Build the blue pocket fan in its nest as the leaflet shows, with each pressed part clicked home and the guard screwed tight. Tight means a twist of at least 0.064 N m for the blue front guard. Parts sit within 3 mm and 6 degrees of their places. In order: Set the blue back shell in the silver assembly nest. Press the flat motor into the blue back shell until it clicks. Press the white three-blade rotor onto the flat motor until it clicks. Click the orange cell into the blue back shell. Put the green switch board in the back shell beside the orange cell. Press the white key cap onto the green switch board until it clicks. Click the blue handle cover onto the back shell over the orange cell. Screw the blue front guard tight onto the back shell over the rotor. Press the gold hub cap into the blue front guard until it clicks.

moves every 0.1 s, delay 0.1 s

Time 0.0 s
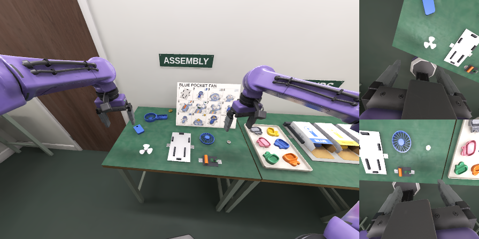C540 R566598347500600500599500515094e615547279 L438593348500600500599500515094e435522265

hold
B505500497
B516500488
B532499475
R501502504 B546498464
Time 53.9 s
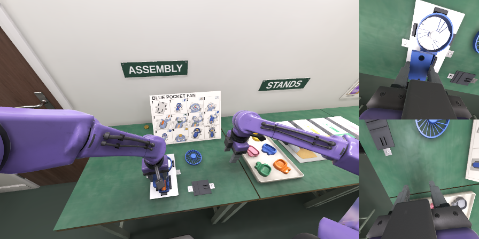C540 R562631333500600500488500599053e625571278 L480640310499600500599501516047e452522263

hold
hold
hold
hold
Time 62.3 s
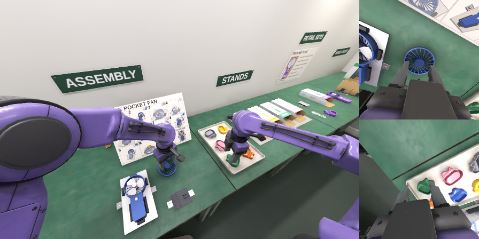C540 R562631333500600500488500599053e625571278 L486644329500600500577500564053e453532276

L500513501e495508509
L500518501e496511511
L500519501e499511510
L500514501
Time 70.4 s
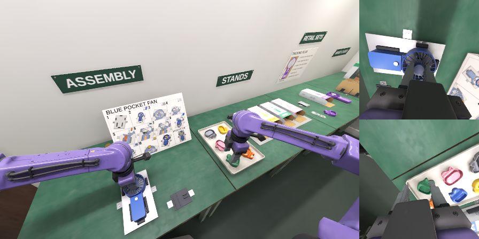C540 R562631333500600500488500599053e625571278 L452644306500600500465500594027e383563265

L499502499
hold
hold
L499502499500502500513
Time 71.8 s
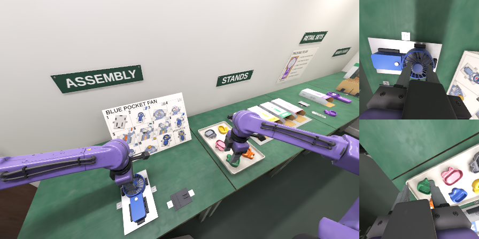C540 R562631333500600500488500599053e625571278 L450640306501600500464500593040e381562263

L481493503500446500500
L480496503500444500500e496492486
L480498503500443500500e495494486
L480499503500443500500e495496487
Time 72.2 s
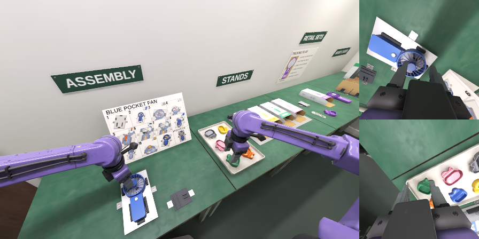C540 R562631333500600500488500599053e625571278 L444637307501600500421500562058e380559258

L479500503500443500500e496495487
L479500503499443501500e497495489
L479500503499443500500
L480500503499443500500
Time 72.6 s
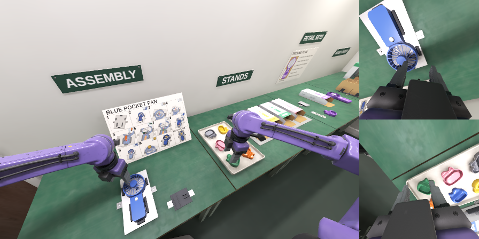C540 R562631333500600500488500599053e625571278 L438637308501600500400501506058e378557254

L480500504500443500500
L480501504500443501500
L480501505500443501500e500493492
L481501506500443500500
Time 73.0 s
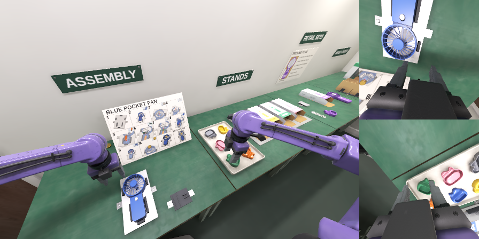C540 R562631333500600500488500599053e625571278 L432637309501600500415501447058e378555250

L481501508500443500500
L481500509500443500500
L481501510499443500500e505489499
L482500510499443500500e506489501
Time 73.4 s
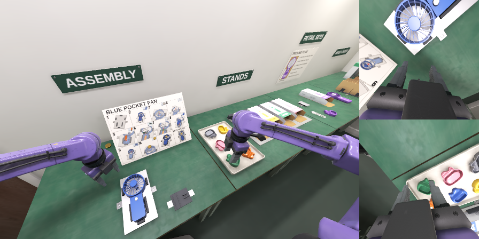C540 R562631333500600500488500599053e625571278 L426637311501600500461500408058e378553248

L482500512500444500500e507489503
L479500518500450501500e508490507
L475501526500459501500
L470501540500472500500
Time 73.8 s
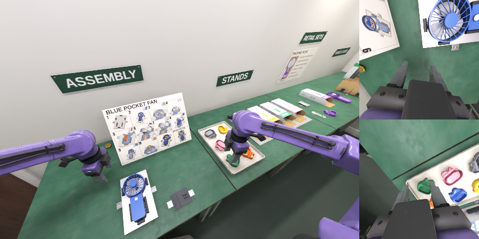C540 R562631333500600500488500599053e625571278 L420637315501600500519500402058e380549249

L466501552500485500500
L466500562
L466500567e518514543
L467500570e521519546
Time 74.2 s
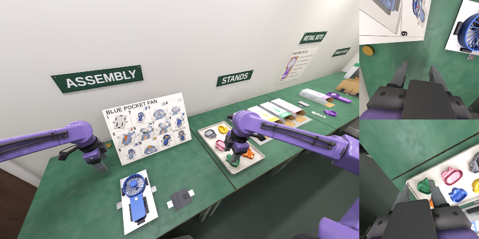C540 R562631333500600500488500599053e625571278 L410638328500600499542499409058e384549256

L468501570e524525548
L468505570e528532550
L470512566
L477523553
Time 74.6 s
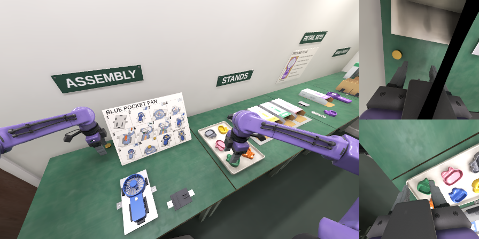C540 R562631333500600500488500599053e625571278 L400638350500600499543499410058e391556271

L484531536
L492527520
hold
hold
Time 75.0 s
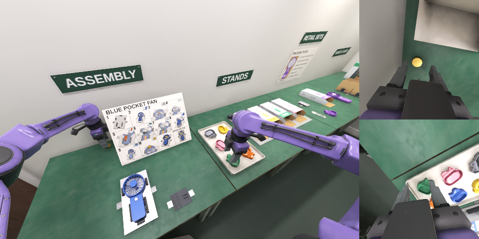C540 R562631332500600500488500599053e625571278 L394645363501600499542499409058e399567283

hold
L500501500
hold
L499501500
L499506499
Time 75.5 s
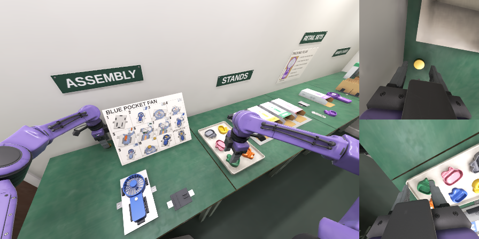C540 R562631333500600500488500599053e625571278 L394647364500600500542500409058e400569284

L499512499
L500517499
L500518499
L500513500
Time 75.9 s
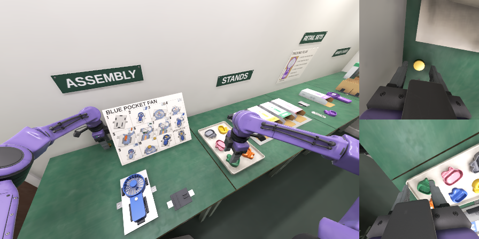C540 R562631333500600500488500599053e625571278 L393650364500600500542500409058e400570284

L500508500
hold
L500501500
hold
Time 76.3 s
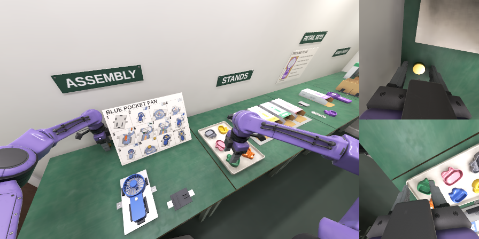C540 R562631333500600500488500599053e625571278 L394653364500600500542500409058e400572285

L500500500500500500460
L499500500500500500460
L500500500500500500460
L500500500
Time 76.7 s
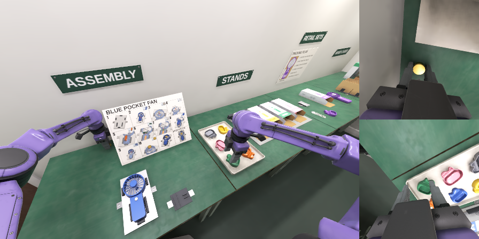C540 R562631333500600500488500599053e625571278 L394653364500600500542500409032e400572285

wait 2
L500486499
L501472497
L505456488
L511449476
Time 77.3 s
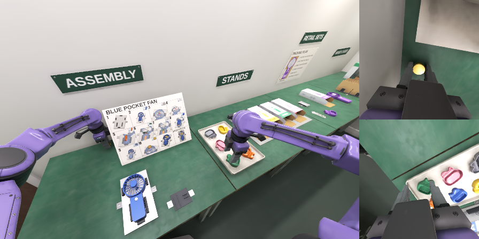C540 R562631333500600500488500599053e625571278 L394650364500600500542500409032e400570284

L518456461e474457462
L523468448e471460455
L528483439e470468451
L530492435e473474451
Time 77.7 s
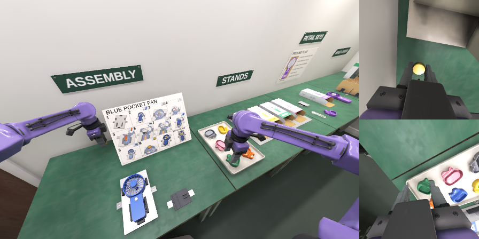C540 R562631333500600500488500599053e625571278 L398637355500600501542501409032e393557274

L532498432e476480452
L533500432e479484454
L534500432e482488457
L537500434e485490461
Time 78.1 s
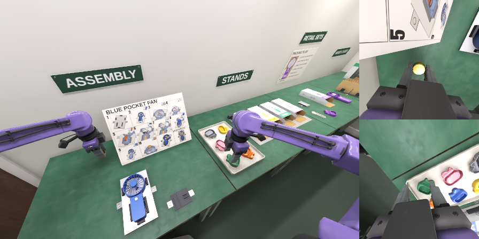C540 R562631333500600500488500599053e625571278 L407635335500600501542501409032e385550259

L543500440e491490469
L550501447e499488481
L558501457e509484497
L564501467e519480511
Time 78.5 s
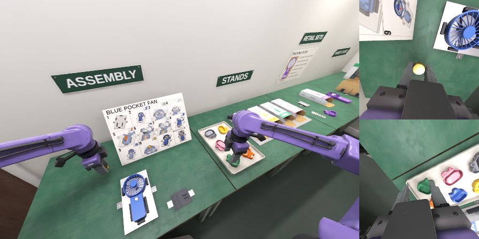C540 R562631333500600500488500599053e625571278 L419635317500600501542501409032e382547249

L569502476e528478524
L570504483e534479532
L562511488e534484535
L549516491e530491532
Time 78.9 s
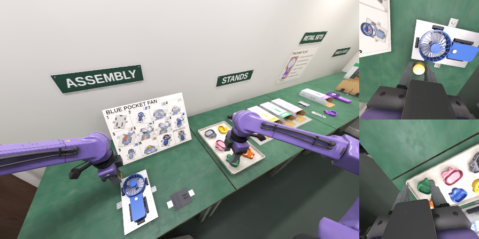C540 R562631333500600500488500599053e625571278 L439635308499600500542500409032e389540254

L531515494500500499500e520497523
hold
L507504499
hold
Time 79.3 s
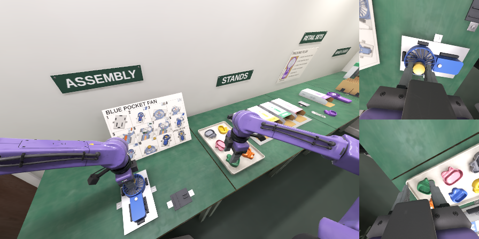C540 R562631333500600500488500599053e625571278 L451639305500600500542500409032e396538262

hold
hold
L500502500
L500503500
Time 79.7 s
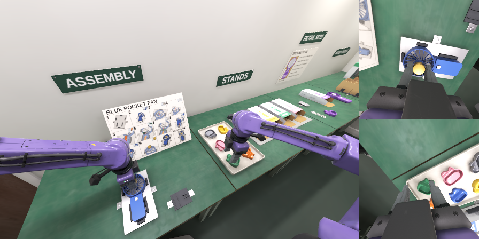C540 R562631333500600500488500599053e625571278 L452639306500600500542500409032e397538262

L500507500
L500509500
L500510500
L500509500
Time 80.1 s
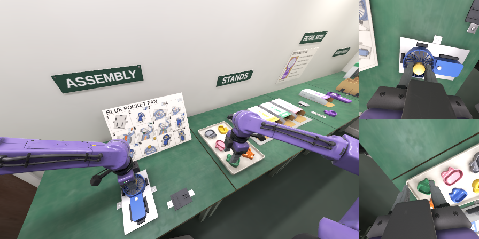C540 R562631333500600500488500599053e625571278 L452641306500600500542500409032e397538263

L500507500
hold
hold
hold
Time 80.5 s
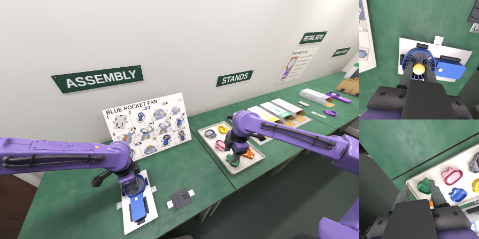C540 R562631333500600500488500599053e625571278 L452643306500600500542500409032e398539265

L500503499500500500512
hold
hold
hold
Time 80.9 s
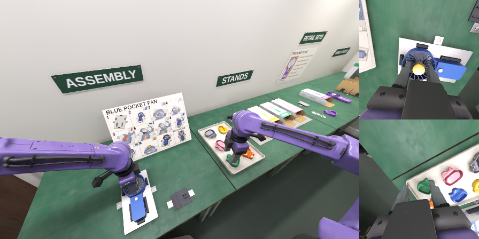C540 R562631333500600500488500599053e625571278 L452644306500600500542500409044e398539265

L500498500
L500492500
L500486500
L500487500
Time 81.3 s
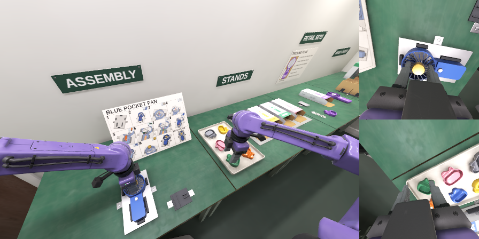C540 R562631333500600500488500599053e625571278 L452643306500600500542500409044e398538265

L500491500
L500496500
hold
hold
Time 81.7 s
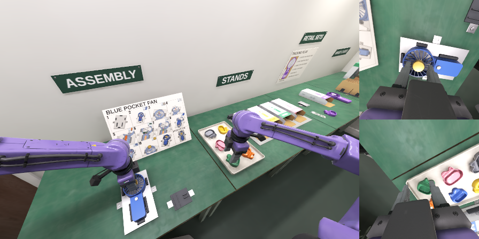C540 R562631333500600500488500599053e625571278 L452640306500600500542500409044e397537263

L500500500500500500470
hold
hold
hold
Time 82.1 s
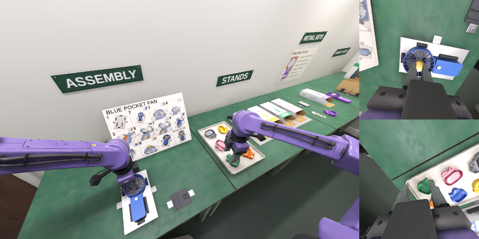C540 R562631333500600500488500599053e625571278 L452640306500600500542500409014e397537263

L500501500
L500506500
L500511500
L500514500e500507508
L500516499
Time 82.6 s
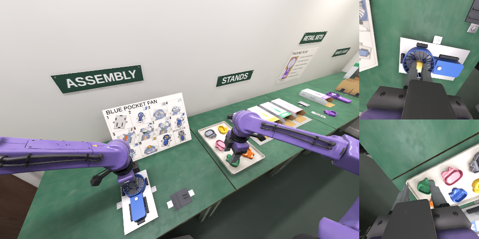C540 R562631333500600500488500599053e625571278 L452641306500600501542501409014e398538264

L499517499
hold
hold
hold
hold
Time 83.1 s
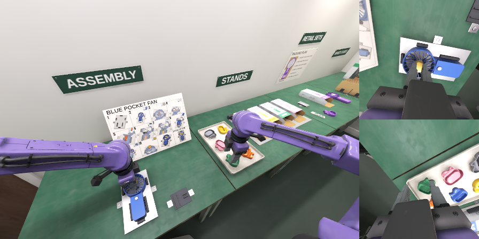C540 R562631333500600500488500599053e625571279 L451641307500600501542502409014e397538265

L500503500
L498490499
L493472494
L486456487e481490461
L475453474e470495446
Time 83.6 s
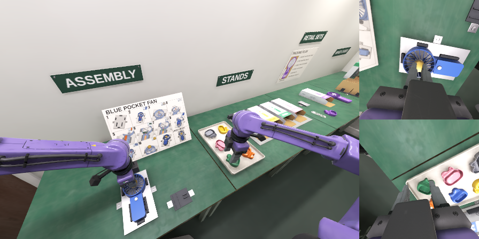C540 R562631332500600500488500599053e625571277 L451639305500600500542500409014e397537261

L465464463500500500536e461508437
L456480457499500500500e449532433
L453491455e442559432
L460497462e450567444
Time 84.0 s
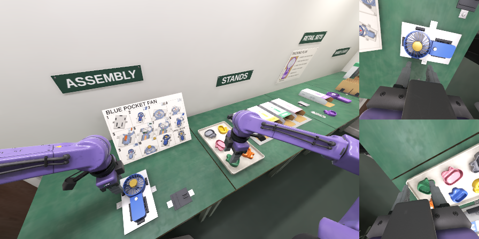C540 R562631333500600500488500599053e625571278 L442627297500600501542501409050e385538244

L475500475e468551465
hold
hold
hold
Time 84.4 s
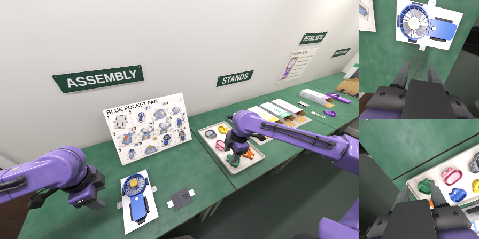C540 R562631333500600500488500599053e626571278 L432626287501600501542500409050e373556230

L499500499
hold
hold
hold
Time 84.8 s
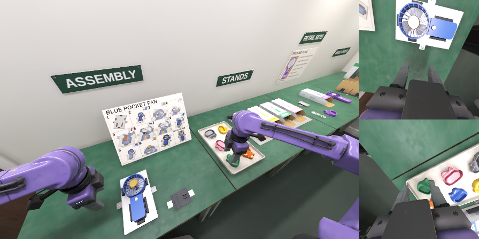C540 R562631333500600500488500599053e625571278 L432626287500600500542500409050e373556229

hold
hold
hold
hold
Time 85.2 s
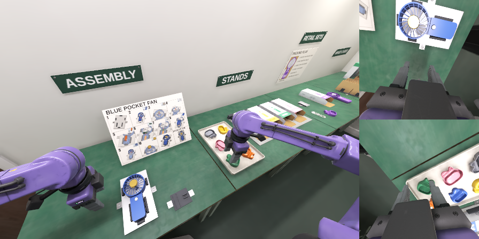C540 R562631333500600500488500599053e625571278 L432626287500600500542500409050e372556229

hold
hold
hold
hold
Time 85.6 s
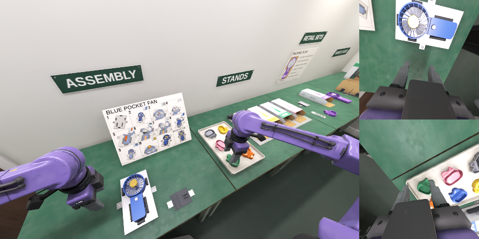C540 R562631333500600500488500599053e625571278 L432626287500600500542500409050e373556229

hold
hold
hold
hold
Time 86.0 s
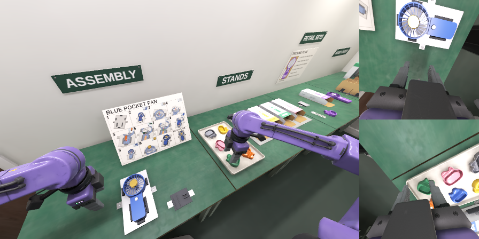C540 R562631333500600500488500599053e625571278 L432626287500600500542500409050e373556229

done
